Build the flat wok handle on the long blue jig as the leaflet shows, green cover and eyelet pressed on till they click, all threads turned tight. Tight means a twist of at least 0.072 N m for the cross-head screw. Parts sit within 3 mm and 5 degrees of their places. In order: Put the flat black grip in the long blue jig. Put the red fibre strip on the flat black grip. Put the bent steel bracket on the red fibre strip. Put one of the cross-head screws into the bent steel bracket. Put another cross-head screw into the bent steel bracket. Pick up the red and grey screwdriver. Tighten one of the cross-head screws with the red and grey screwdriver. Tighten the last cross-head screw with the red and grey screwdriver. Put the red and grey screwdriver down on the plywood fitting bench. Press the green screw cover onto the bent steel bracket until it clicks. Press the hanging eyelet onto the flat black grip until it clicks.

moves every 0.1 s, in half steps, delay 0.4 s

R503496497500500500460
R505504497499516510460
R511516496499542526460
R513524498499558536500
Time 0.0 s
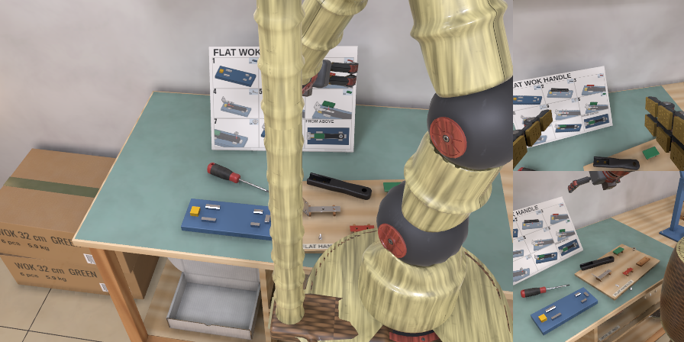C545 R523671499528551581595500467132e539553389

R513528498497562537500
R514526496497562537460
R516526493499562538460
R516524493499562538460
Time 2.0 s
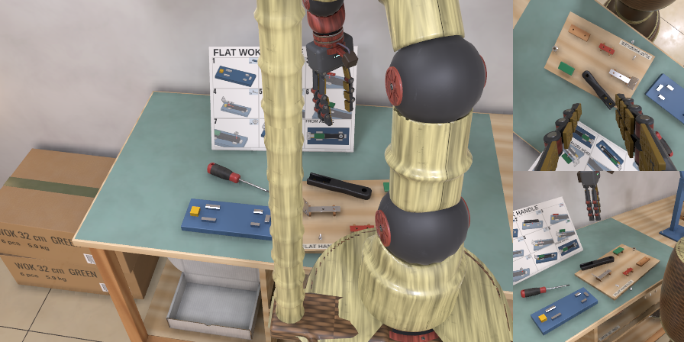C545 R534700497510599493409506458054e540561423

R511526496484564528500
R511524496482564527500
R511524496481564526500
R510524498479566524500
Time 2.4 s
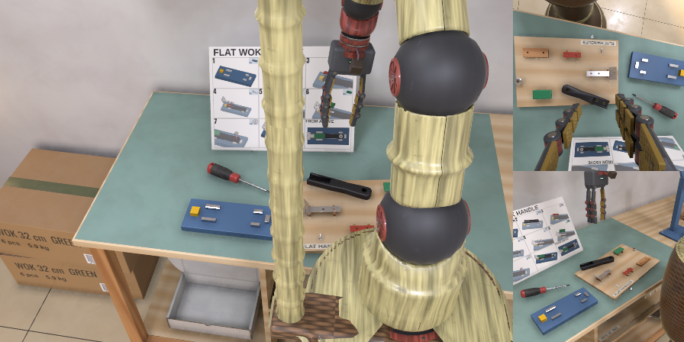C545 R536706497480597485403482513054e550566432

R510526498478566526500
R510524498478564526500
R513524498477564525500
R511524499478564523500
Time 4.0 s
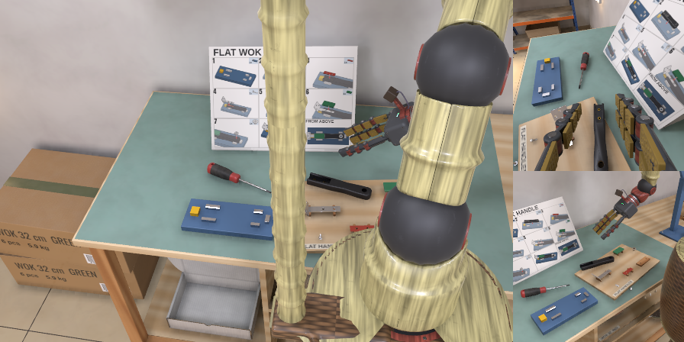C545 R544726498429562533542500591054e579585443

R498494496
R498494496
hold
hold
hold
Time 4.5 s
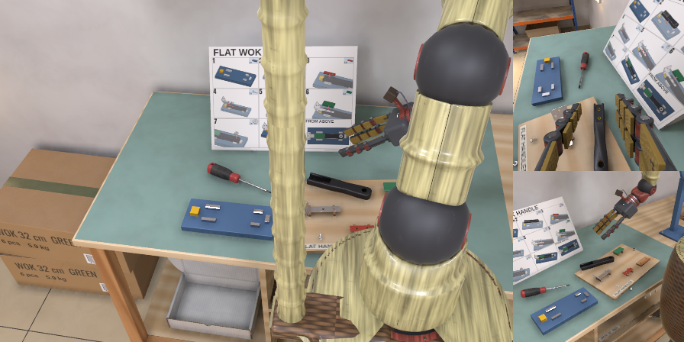C545 R544726498429562533542500591054e579585443

R500506497e504512508
R500520497e502526510
R501536498e504540511
R500540500e504544511
R500532500e501538508
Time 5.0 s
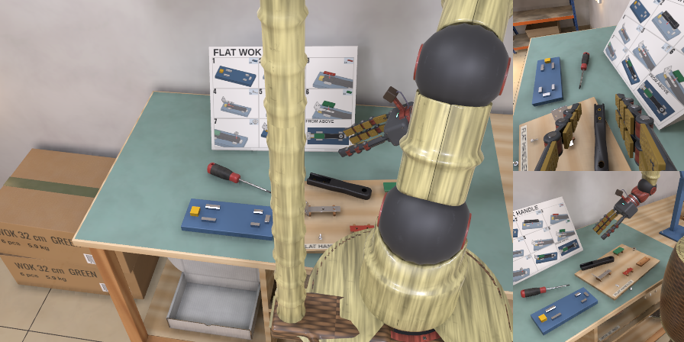C545 R543726498429562533542500591054e579585442

R500524497e500530503
R501520496e500530500
R500524497e500532503
R498528499e500536506
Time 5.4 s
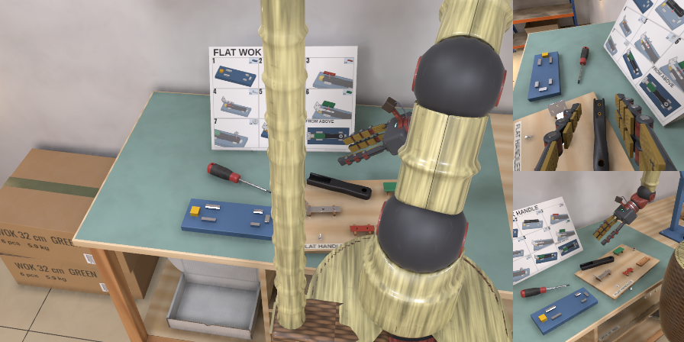C545 R543735498429562533541500591054e579593444

R500530500e500536506
R501528498e502536504
R500526497e500534503
R500526497e500534503
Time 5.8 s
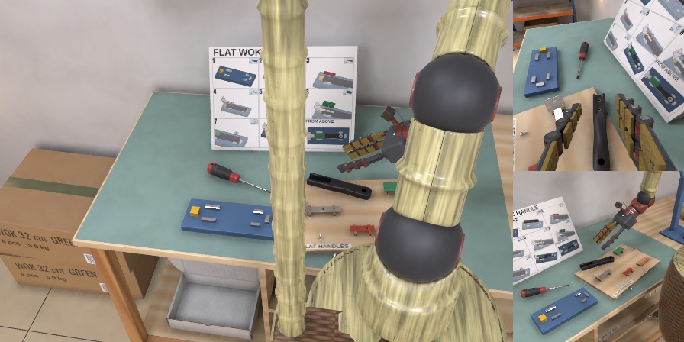C545 R543741498429562533542500591054e579600444

R500528497e502534504
R501526498e502532504
R501522498e500530503
R501512498e497522497
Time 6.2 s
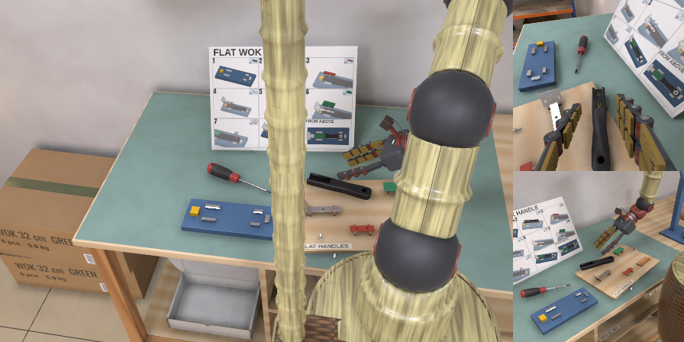C545 R543748498429562533542500591054e579606444

Re497512497
hold
hold
hold
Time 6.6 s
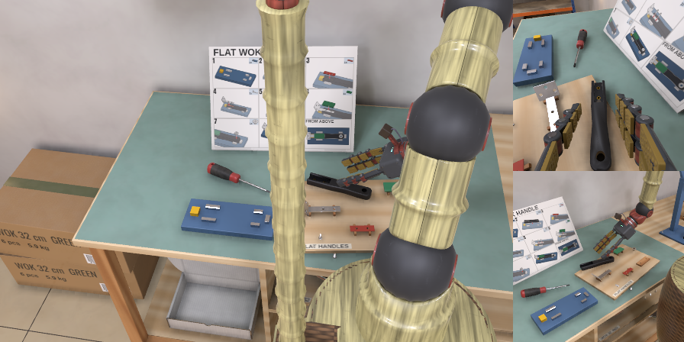C545 R544753498429562533542500591054e579612443

R498502499
R500514497
R501526498
R503528500
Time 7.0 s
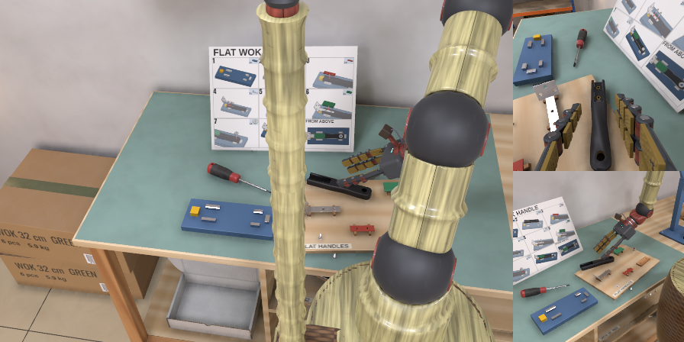C545 R544753498429562533542500591054e579612443

R501522498
R500518497498500499500
R500516497
R500510497500500500500
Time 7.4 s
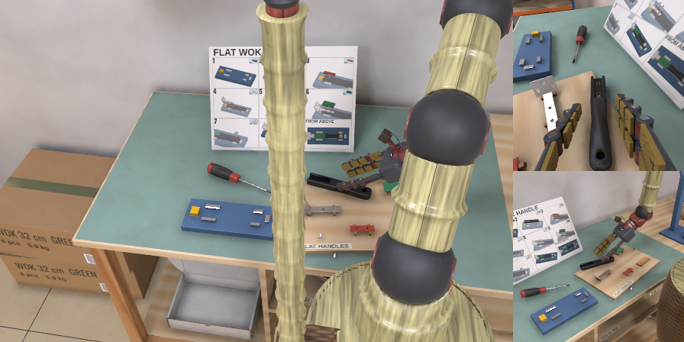C545 R544757498429562533541500591054e580614445

hold
hold
hold
hold
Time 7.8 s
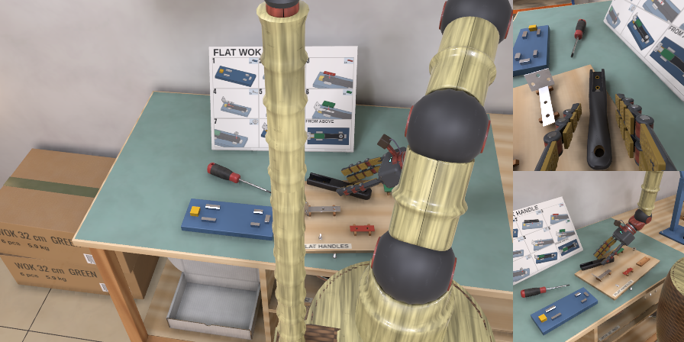C545 R544762498429562532541500591054e581619448

hold
hold
R501496498500500500460
R501496498500500500460
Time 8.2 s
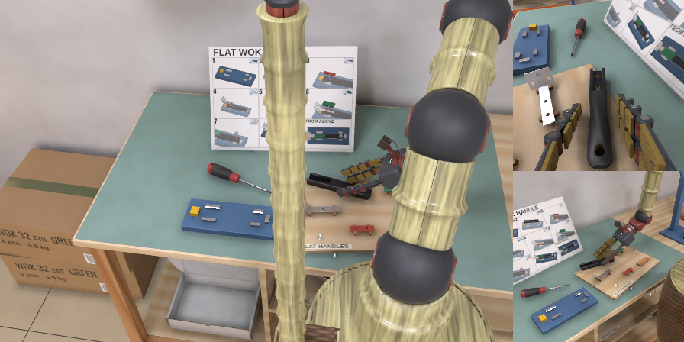C545 R544762498429562532541500591054e581619448

R500496497500500500460
R498498499
hold
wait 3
R500496497500500500460
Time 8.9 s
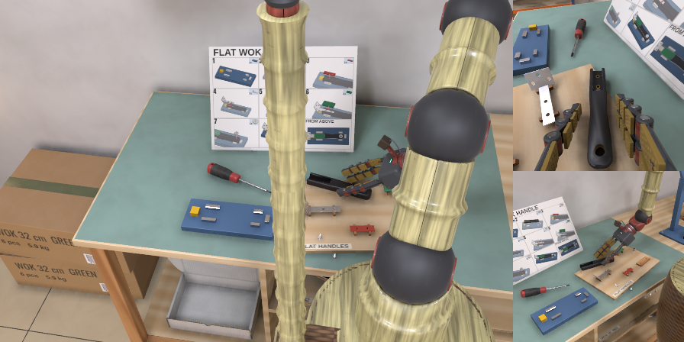C545 R544762498429562532541500591054e581619448

R500496497500500500460
R501496498500500500465
R501498498
hold
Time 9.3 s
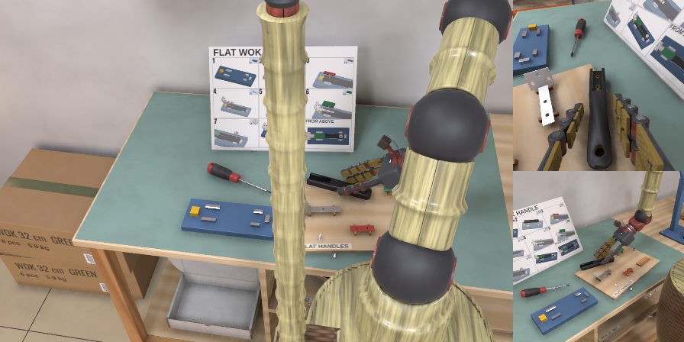C545 R544762498429562532541500591039e581619448

hold
hold
hold
R500468497
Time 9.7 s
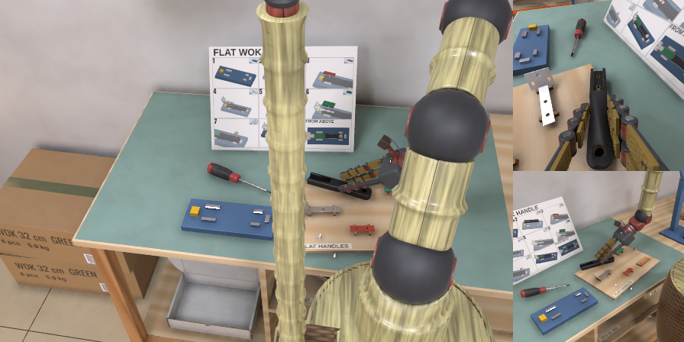C545 R544762498429562532541500591028e581619448

R497440497
R478434492501496498500
R452446486500494500500
R426462482500492500500
R407472477500490500500
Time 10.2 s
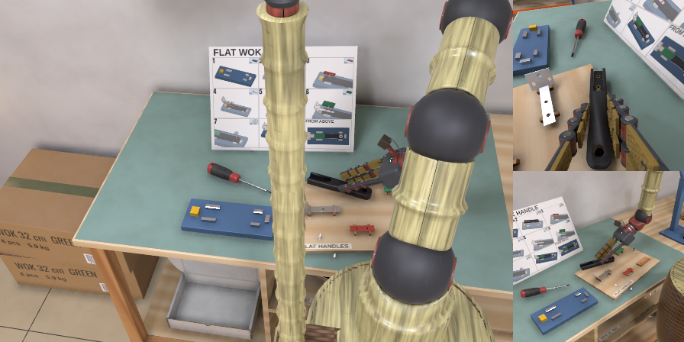C545 R544758498429562532542501591028e579614444

R398478469500490500500
R398478469500490500500
R400482470500490500500
R400490470500490500500
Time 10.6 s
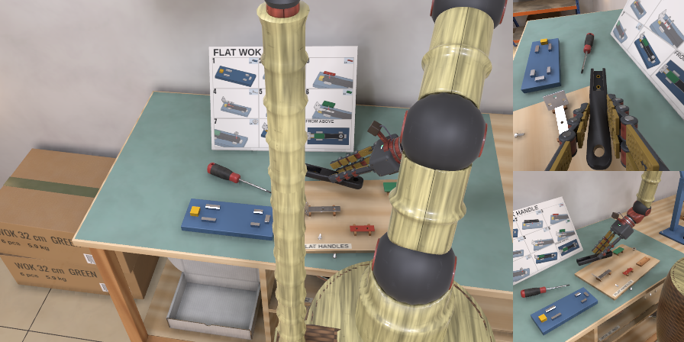C545 R532748495428563529537500593028e568606440

R400496470500490500500
R400498470500488500500
R400502470498488499500
R401508469498490499500
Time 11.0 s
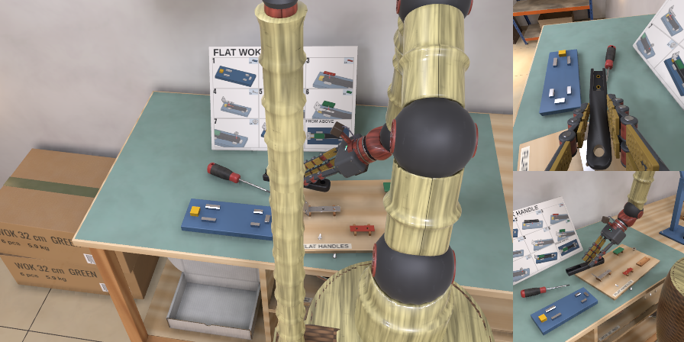C545 R512745489427564524531500595028e558602437

R407512471500490500500
R418518476500492500500
R449528486499494502500
R480536493
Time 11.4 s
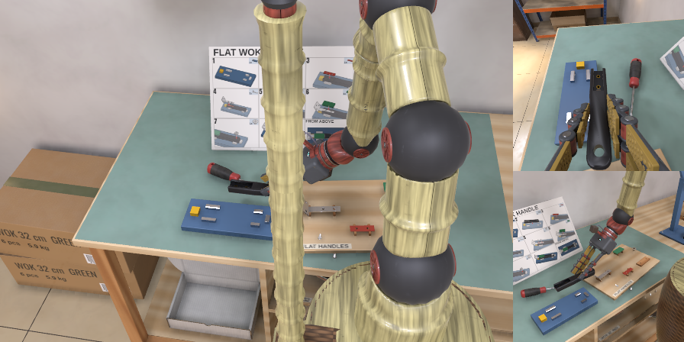C545 R487746482427566517523501597028e540602435

R497526497
hold
hold
hold
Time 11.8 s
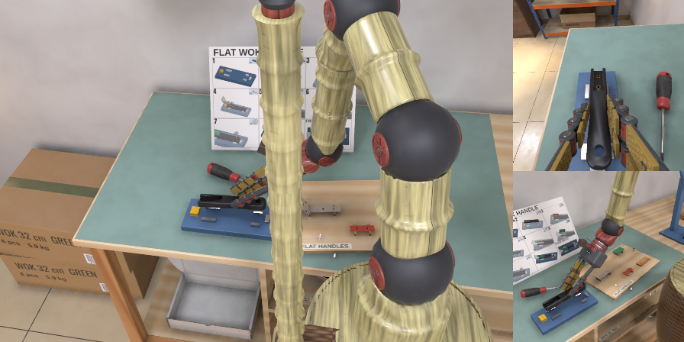C545 R472751478427567513518501598028e532605437

R504504495501500498500
R505510491
R501510493
R497508497
